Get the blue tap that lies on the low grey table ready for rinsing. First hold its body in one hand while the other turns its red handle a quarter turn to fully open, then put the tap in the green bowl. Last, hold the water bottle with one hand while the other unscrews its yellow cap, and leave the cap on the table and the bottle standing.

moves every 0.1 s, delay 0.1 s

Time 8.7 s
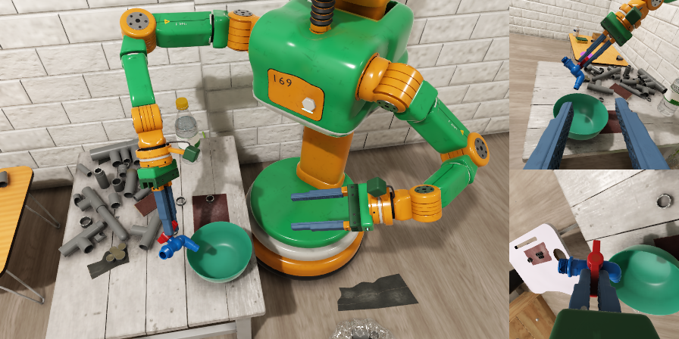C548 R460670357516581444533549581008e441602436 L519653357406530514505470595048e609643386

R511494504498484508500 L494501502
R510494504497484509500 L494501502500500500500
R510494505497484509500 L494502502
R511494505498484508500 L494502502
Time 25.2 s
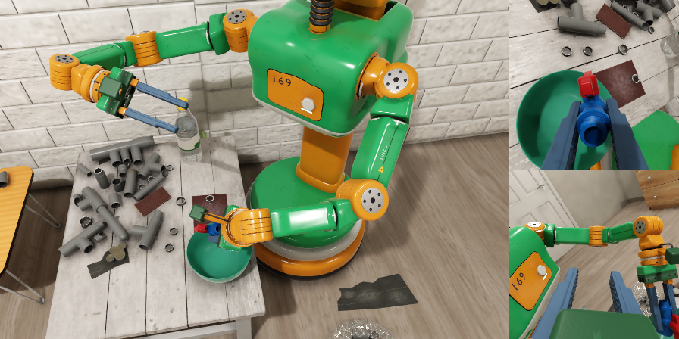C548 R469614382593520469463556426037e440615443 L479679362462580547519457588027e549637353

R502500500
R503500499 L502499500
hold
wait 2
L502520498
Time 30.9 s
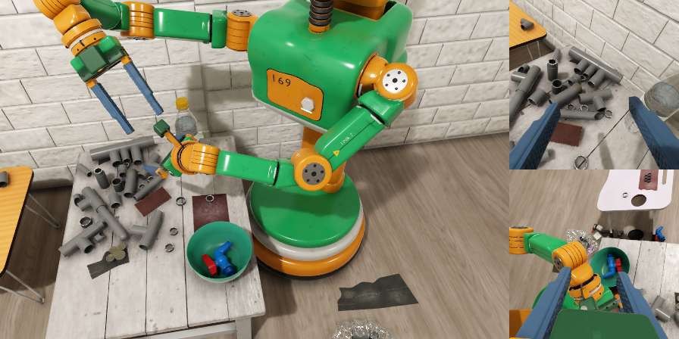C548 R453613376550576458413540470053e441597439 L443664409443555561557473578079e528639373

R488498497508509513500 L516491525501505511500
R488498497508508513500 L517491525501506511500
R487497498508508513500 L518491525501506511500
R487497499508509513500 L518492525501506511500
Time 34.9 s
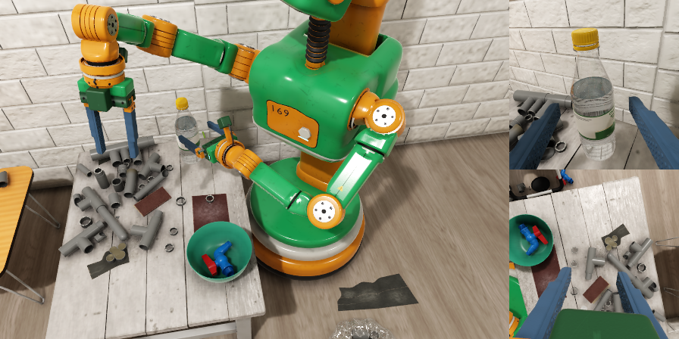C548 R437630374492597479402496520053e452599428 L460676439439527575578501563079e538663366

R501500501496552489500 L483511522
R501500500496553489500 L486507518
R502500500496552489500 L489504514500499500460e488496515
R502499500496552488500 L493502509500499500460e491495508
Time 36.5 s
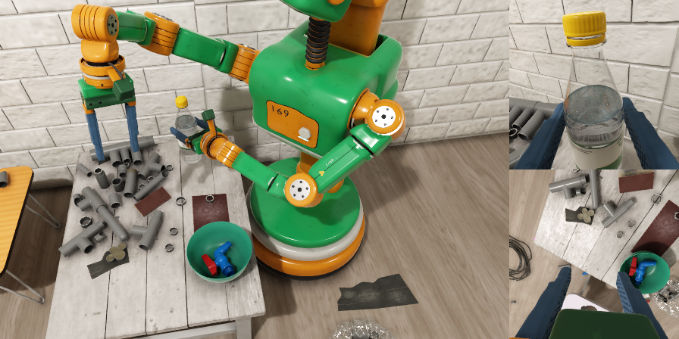C548 R437630374493597479586517548053e453598429 L450680450440528575578500563059e528661377

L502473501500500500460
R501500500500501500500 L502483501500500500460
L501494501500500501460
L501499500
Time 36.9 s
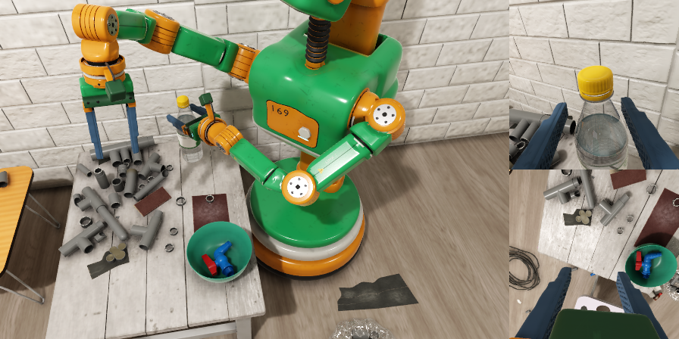C548 R437630374492597479591516538053e453598429 L450670450439529574577500563061e526658375

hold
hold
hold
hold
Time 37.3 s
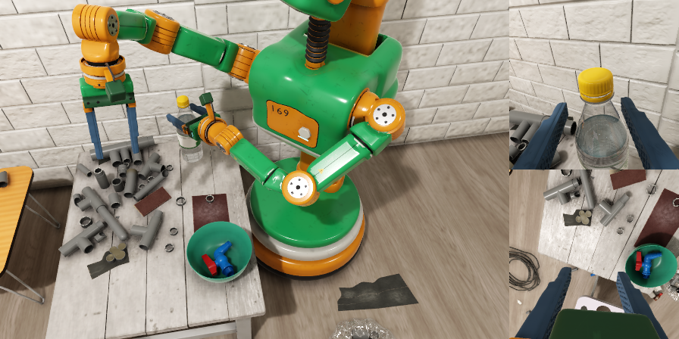C548 R437630374492597479591516538053e453598429 L450670450439529574577501563061e526658375

L501500501500500500460
L501500500500500500490
L501500500500500500539
hold
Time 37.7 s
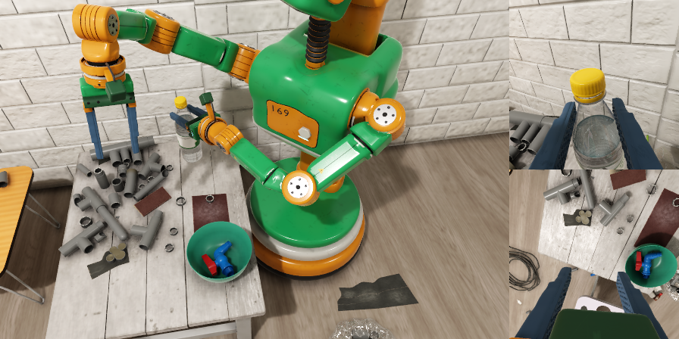C548 R437630374492597479591516538053e453598429 L450669450439528574578501563041e526658375

hold
hold
hold
L501500501500501500500e498495498
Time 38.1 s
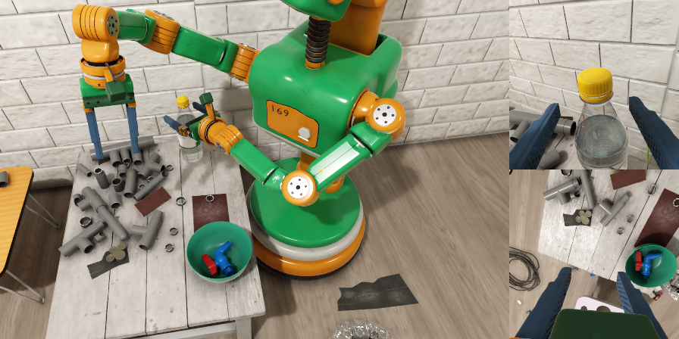C548 R437630374492597479591516538053e453598429 L450670450439529574577500563080e526658375

Le496490495
L501503501e497492495
L501511501e500499499
L501517502501500500500e501504503
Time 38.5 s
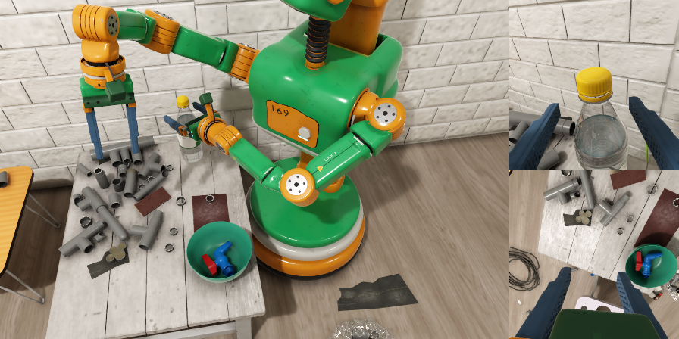C548 R437630374492597479591516538053e453598429 L450670451440528575578501563080e525655374

L501518503
L501518503
L501518502
L501514501
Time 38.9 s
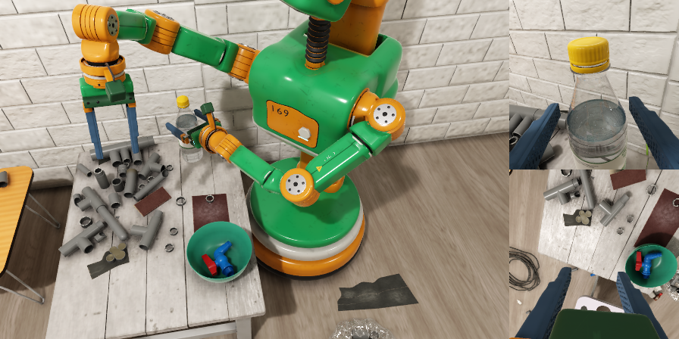C548 R437630374492597479591516538053e453598429 L450678452440527575578500562080e526658376

L501507501
hold
L500500500
hold
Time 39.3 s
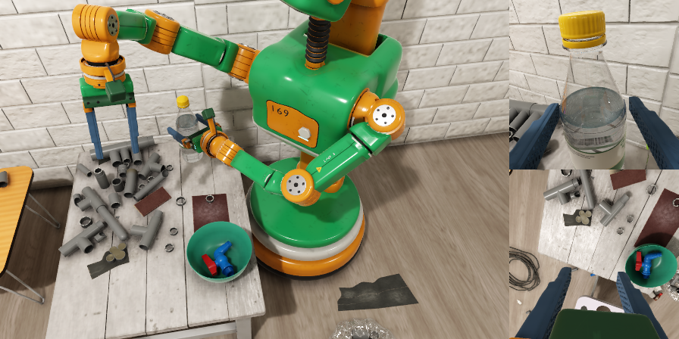C548 R437630374492597479591516538053e453598429 L450682452440528575578500562080e526660377

hold
L501500500500500500460
L501500500500500500460
L501499500500500500460
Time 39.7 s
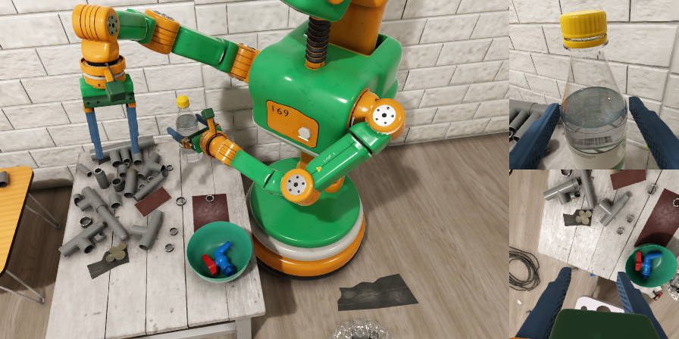C548 R437630374492597479591516538053e453598429 L450682452440528575578500562078e526660377

L501499500500500500490
L501494500500500500490
L501483500500500500490
L501473500500500500490
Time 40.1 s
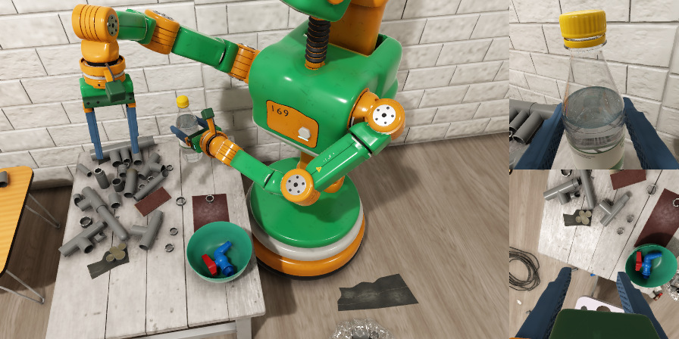C548 R437630374492597479591516538053e453598429 L450681452440528575578499562059e526659377

L502469500e498495497
L502474501
L501486501
L501495501
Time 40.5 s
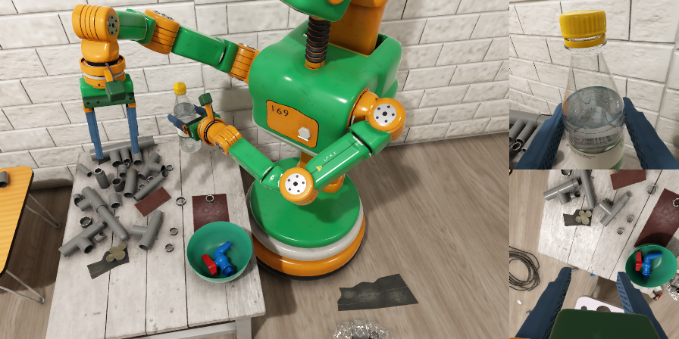C548 R437630374492597479591516538053e453597429 L450670452440529575578499563059e525656375

hold
hold
hold
hold
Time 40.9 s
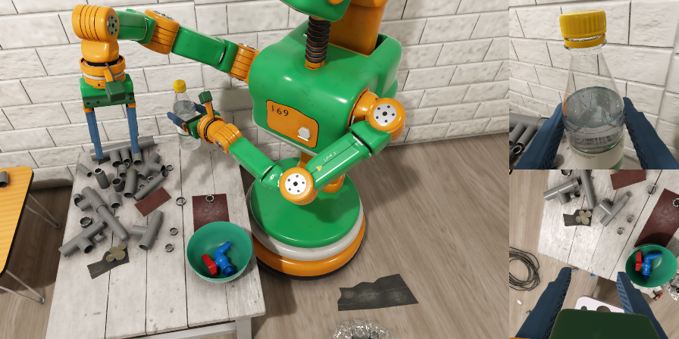C548 R437630374492597479591516538053e453598429 L450669452440528575578499562059e525656375

L499492486499499502500e505503495
L497486470498497503500e508501486
L496488458497496503500e510497478
L494494451496495503500e512495476
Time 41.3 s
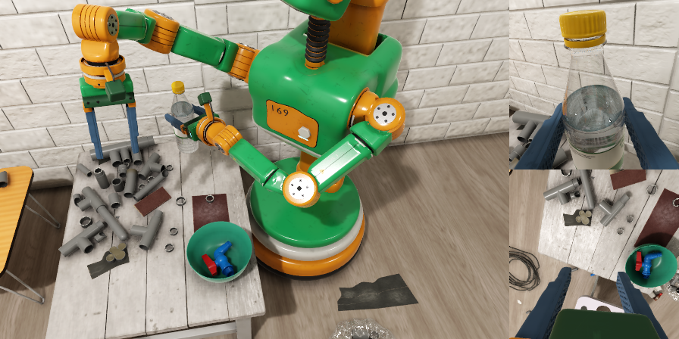C548 R437630374492597479591516538053e453597429 L449666445438528573577502564059e527656372

L493497447495495503500
L493498446495495503500
L493498446495494503500
R503499503 L493499446495494503500
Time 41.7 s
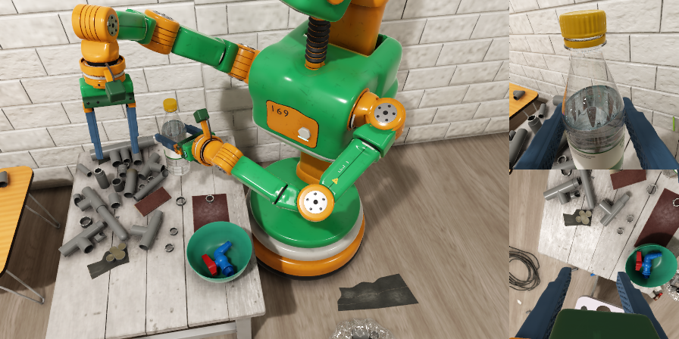C548 R437630374492597479591516538053e453598429 L446664423432531567572509569059e533654362

R512498515 L493499445495494503500
R522498528e492494536 L493498445495494502500
R526499534499499500500e496490542 L493498445495494502500
R526500533500499499500e499493536 L493498448495495503500
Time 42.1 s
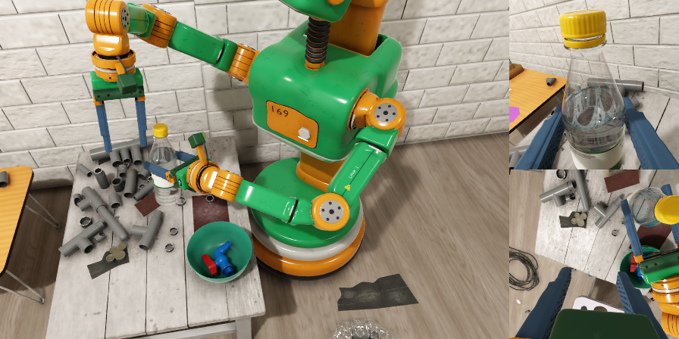C548 R442629380491597479591517538053e451596437 L443664399426533559566516573059e537653356

R516500521e500497519 L496498468
R507500508 L499499488498498501500
L500499498
hold
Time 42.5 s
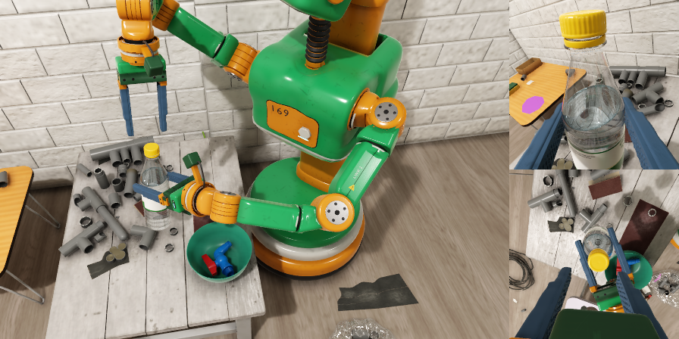C548 R448630389491597478591517539053e451594448 L441664385423533554562521575059e538651355

R501503501
R501517499
R501530498501500500500
R500530497
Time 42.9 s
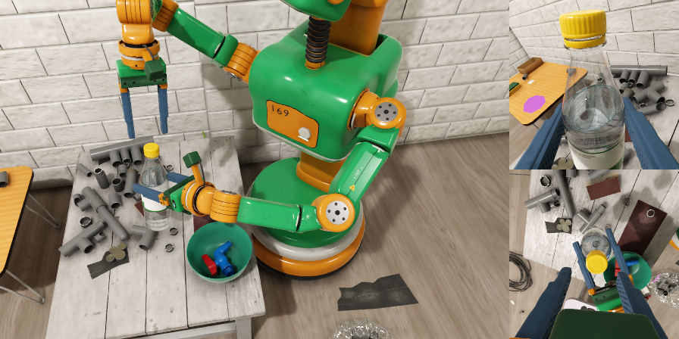C548 R448633389492597479591516539053e450596448 L441663385423533554562522575059e538651355

R500522497
R501512499
R501503500
hold
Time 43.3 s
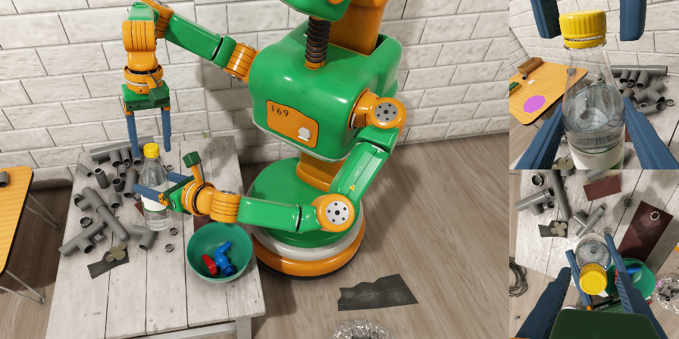C548 R448643388492598480591515539053e447600448 L441663385423533554562522575059e538651355

R501499500500500500460
R501500500500500500460
R501500501500500501460
R501499501500500501469
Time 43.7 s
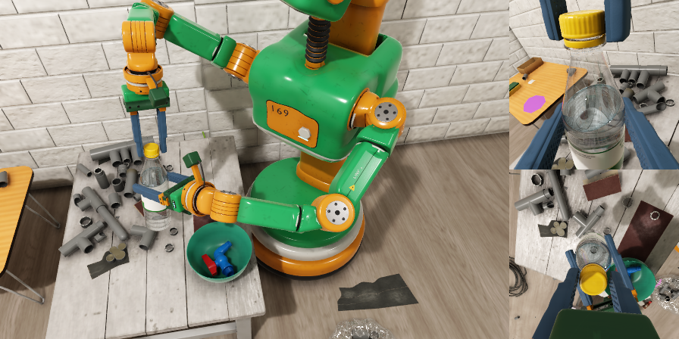C548 R448643388492598479591515539031e447600448 L441664385423533554562522575059e538651355

R501499500500500500500
hold
hold
hold
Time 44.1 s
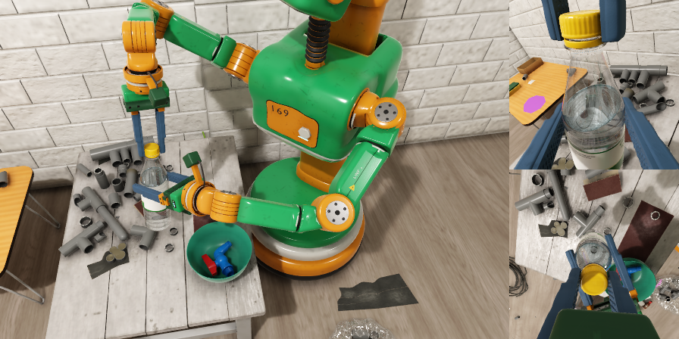C548 R448643388492598479591515539031e447600448 L441663385423533554562522575059e538651355

R501499501500493502500
R501498501501483504500
R502499501503467507500
R502499501504454510500e499502498
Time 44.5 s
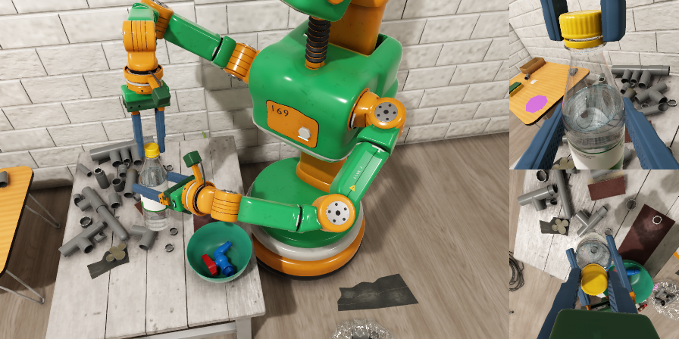C548 R448643388492597479586518548031e447600448 L441663385422533553561523576059e539651355

R502499501504448511500
R502499501504447511500
R501499501504447511500
R502499501504447511500
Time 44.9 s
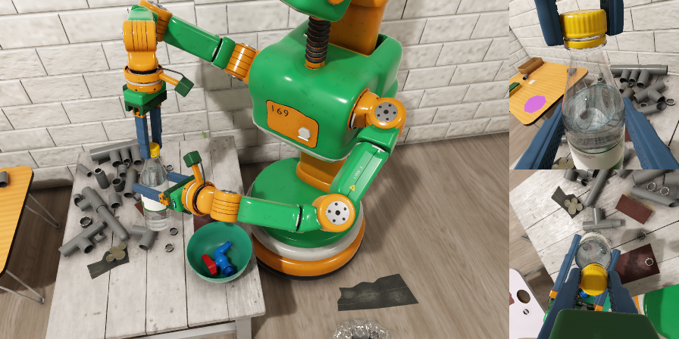C548 R448643388492597479528522593031e446602448 L441663385423534553562523575059e538651355

R502499501505448511500e499502498
R502499501505448511500
R502500501505447511500
R502500501505448510500
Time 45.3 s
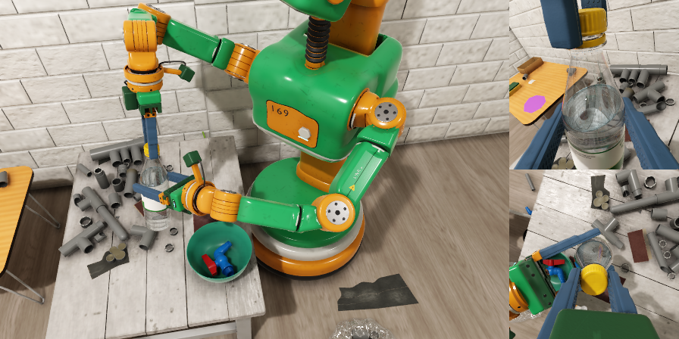C548 R448643388491597479449513585031e445603447 L441663385423534554562522575059e538651355

R502500501505448510500e499503498
R502500501505448510500
R502500501505447511500
R502500501505448511500
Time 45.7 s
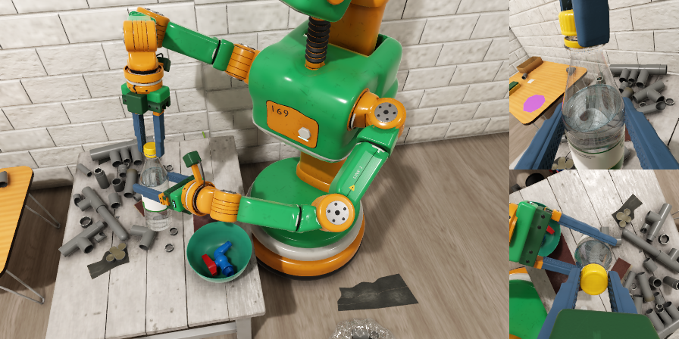C548 R448643388491597479403496524031e445605446 L441664385423534554562522575059e538651355

R502500502505448510500e499502498
R502500502505447510500
R502500502505448511500
R502500501506448511500
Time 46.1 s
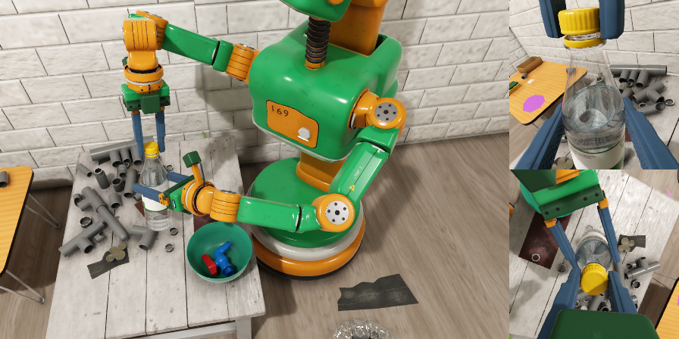C548 R448643388491597478417481448031e444606446 L441664385423534554562521575059e538651355

R502501501506447511500
R502501502506447511500e500501497
R501501502506448511500
R501501502506448511500
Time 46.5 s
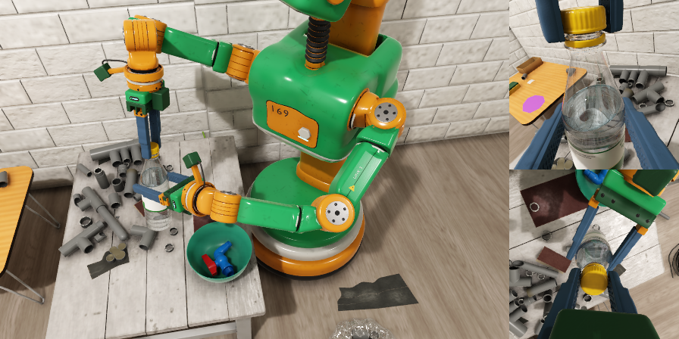C548 R448643387492597478483477404031e443607445 L441664385423533554562521576059e538652355

R501501501506448511500
R501501501505452511500
R502499502504470507500
R502497501
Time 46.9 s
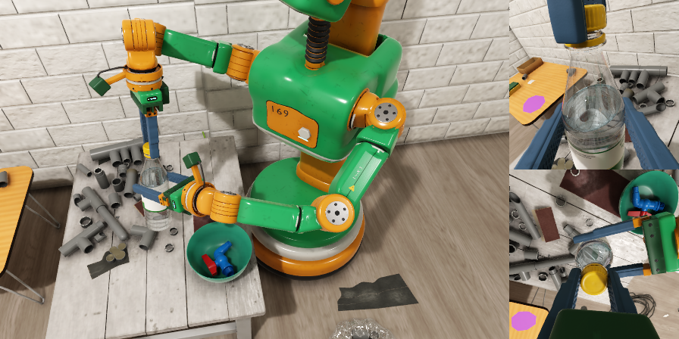C548 R448642388492597479558487419031e443609444 L441664385423533554562522576059e538652355

R502495501e502494502
R502495502500500500500e502493503
R501496502
hold
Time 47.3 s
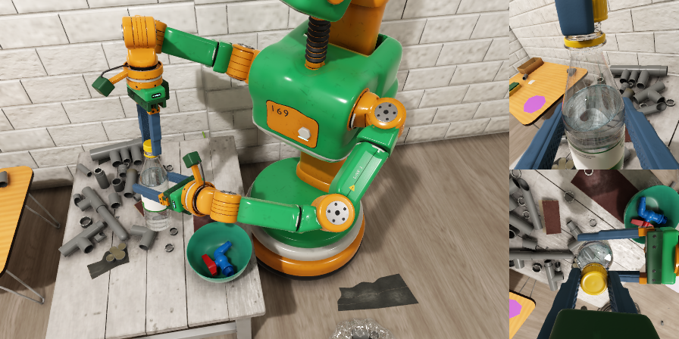C548 R448641388492598480565490425031e443607444 L441663385423533554562522575059e538651355

hold
hold
hold
Le500494496
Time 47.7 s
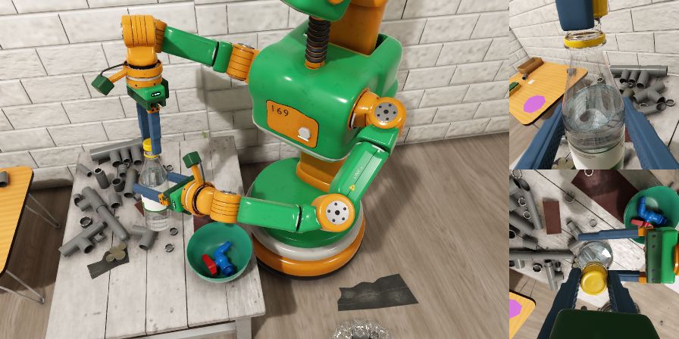C548 R448641388492598480565490425031e444607444 L441663385423533554562522576059e538651355

Le501491494
R502493502501501499500 L503500508501501500500
R503484505502504498500e506487498 L504500519502502499500
R503485506504506498500e508484498 L505499531502503499500
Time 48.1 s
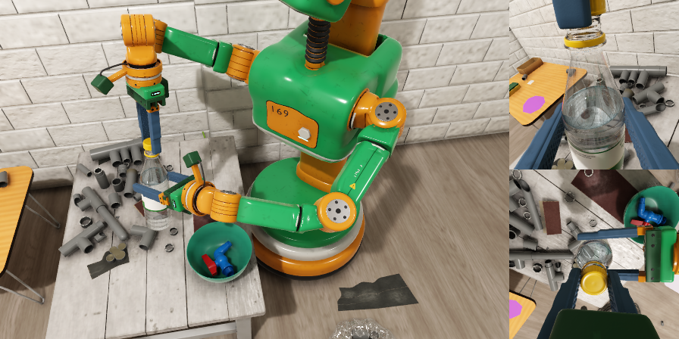C548 R448639389493598480564490424031e444607443 L441664386423533554562521575059e539649354

R503492505505508497500e507487496 L507500542503504498500
R502499504506509496500e506491496 L508500547504505498500
R502503504506509496500e505493496 L508500548504505498500
R502512504505509497500e500500499 L508500546504505498500
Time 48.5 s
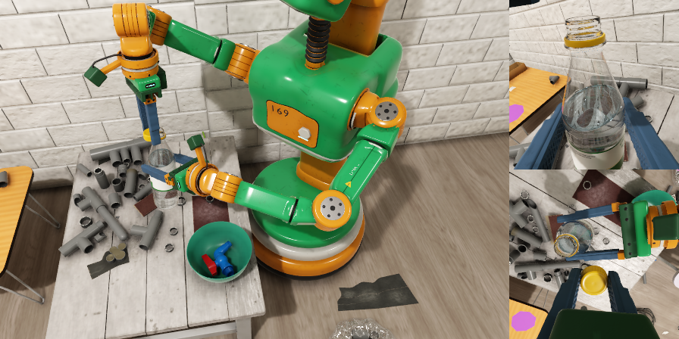C548 R449636391496599489555493417031e447601442 L443664403427532560566516573059e537650355

R502523503504507498500e495508501 L508499543504505499500
R501534503503505498500e492514503 L507500539504504499500
R501542502503505498500e491517505 L507500537503504498500
R501547502502504498500e491518504 L507499536503504498500
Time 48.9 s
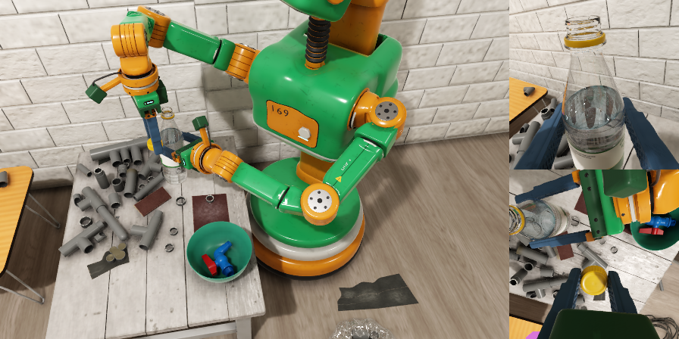C548 R449645392499600496545496411031e446603443 L446665421431530566571510570059e532650359

R502549502502504498500 L507499535503504499500
R502549503502504498500 L507500535503504499500
R501548503502504499500 L506499534503503499500
R501548502502503499500 L506500533503503499500e493510519
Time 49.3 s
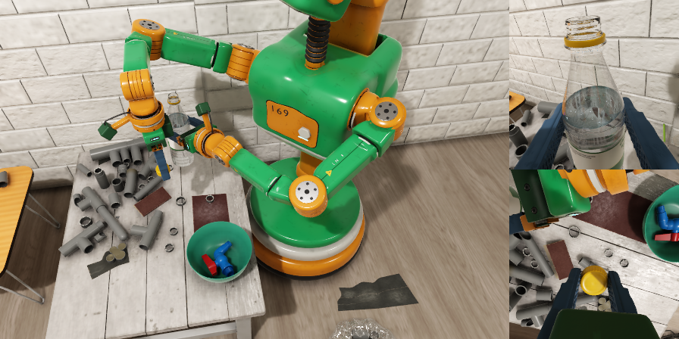C548 R450667393503600500539499408031e442611444 L448666437436529571575505566059e528651365

R501548502501503499500 L506502531503503499500
R501547501501503499500 L505509524502503499500
R500545501 L503518516
R500541501 L502523508
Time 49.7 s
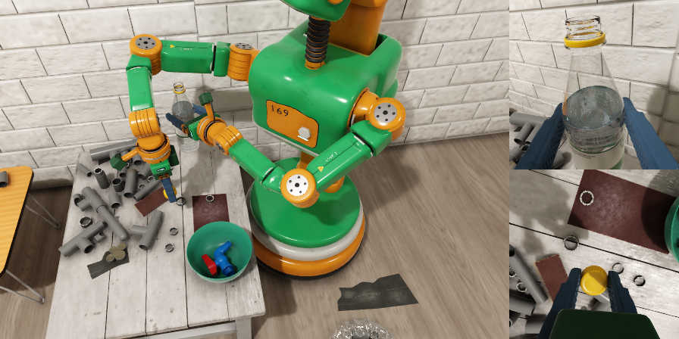C548 R450689394505600503535501406031e440620442 L450669450440528575578501563059e525655373

R500537501499501501500 L501525503
R500528500 L501523500500500500500
R500519499 L501518500
R500511500 L501510500e500502503
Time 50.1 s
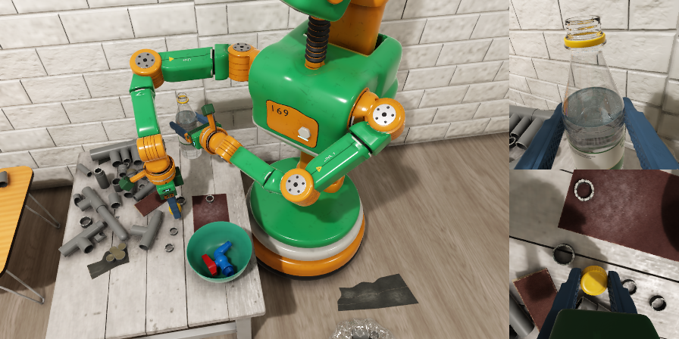C548 R450705394506600503533501406031e440628440 L450679452440527575578501562059e526659377

Le498498500
hold
hold
hold
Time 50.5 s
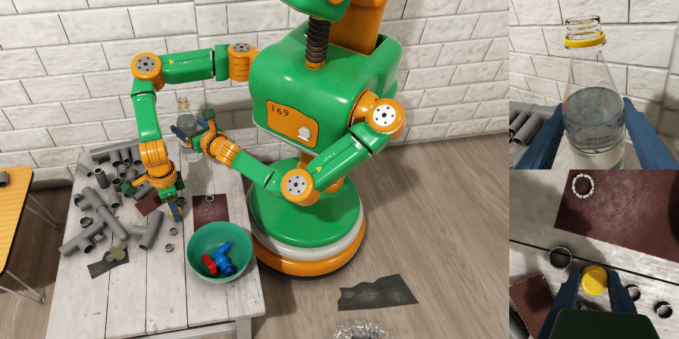C548 R450708394505600502534501406031e440629439 L450682452440527575578500562059e526660377

hold
hold
R500499499
hold
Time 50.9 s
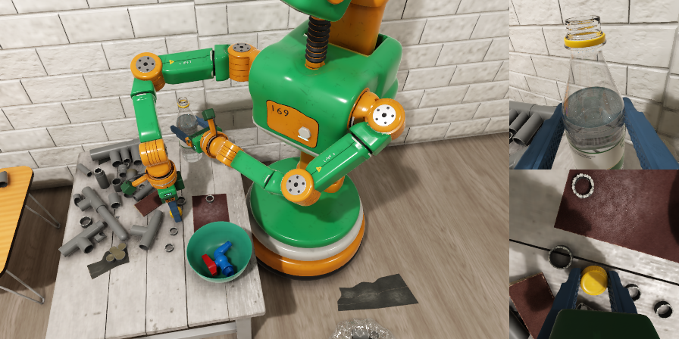C548 R450708394505600502534501406031e440629439 L450682452440527575578500562059e526660377

R500499500
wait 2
R500500500
R500502500
R501504500
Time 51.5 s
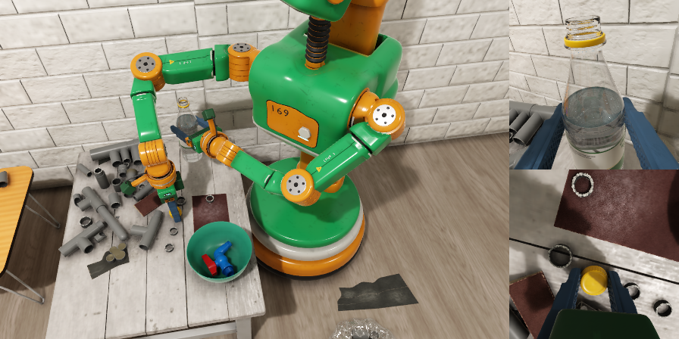C548 R450708394505600503534501406031e440629439 L450682452440527575578500562059e526660377

R501505500
R500505501
R501500500 L501499500500500500500
hold
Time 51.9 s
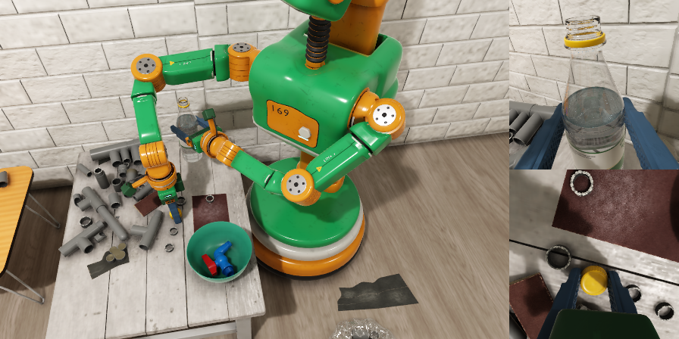C548 R450709394505600502534500406031e440630439 L450682452440527575578501562059e526660377

hold
hold
hold
hold
